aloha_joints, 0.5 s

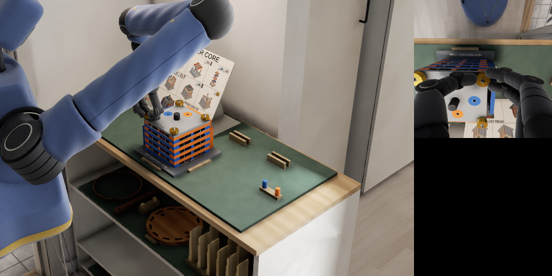R joints 122 7 -103 119 -67 23 101, 531 138 159, 1 -1 -100, -20 98 -1, 17, tips 0 -23 158, 15 13 160, -15 21 161. Torso joints 609. Camera -184 -1652 1247, 40 75 -52, 89 -46 0
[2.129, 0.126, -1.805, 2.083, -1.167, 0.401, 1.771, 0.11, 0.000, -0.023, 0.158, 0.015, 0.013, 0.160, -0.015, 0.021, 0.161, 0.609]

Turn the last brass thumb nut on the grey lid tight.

[2.108, 0.134, -1.785, 2.075, -1.193, 0.393, 2.143, 0.00, 0.000, -0.010, 0.152, 0.015, 0.004, 0.155, -0.015, 0.006, 0.155, 0.608]
